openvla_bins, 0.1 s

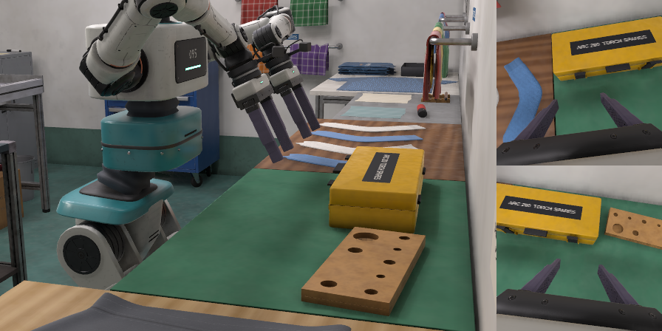R 72 -33 1486, 43 89 12, -27 25 -93, 92. L 161 -95 1775, 44 90 8, -28 22 -93, 104. Base. Camera 1265, -1 -97 -23

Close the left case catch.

124 125 126 126 129 129 255 124 123 129 129 129 130 255 128 128 128
